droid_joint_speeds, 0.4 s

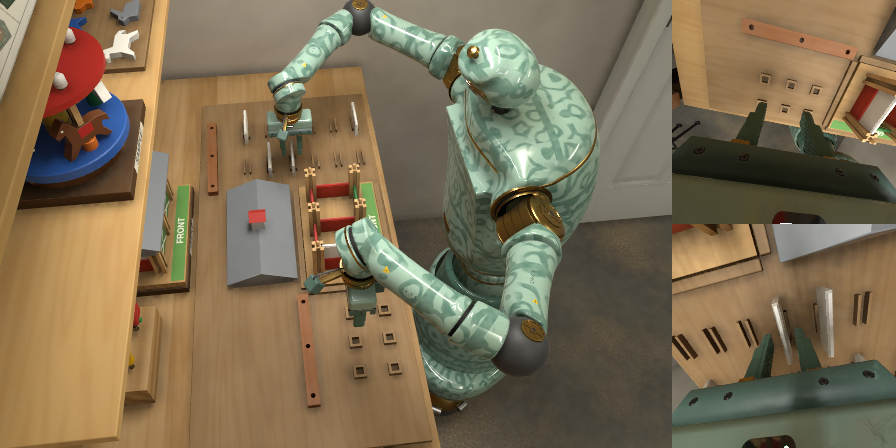R joints 113 43 -106 96 -111 97 -68, 536 -226 71, 1 1 -100, 100 0 1, 30. L joints 137 66 -107 111 151 -123 87, 442 338 205, 1 0 -100, -1 -100 0, 46. Torso joints 258. Base. Camera 540 874 1193, -7 -60 -80, -99 11 0

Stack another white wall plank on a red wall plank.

[-0.06, 0.00, -0.01, 0.00, -0.02, -0.06, 0.04, 0.73, 0.00, 0.00, 0.00, 0.00, 0.00, 0.00, 0.00, 0.58, 0.000, 0.000, 0.000, 0.000]
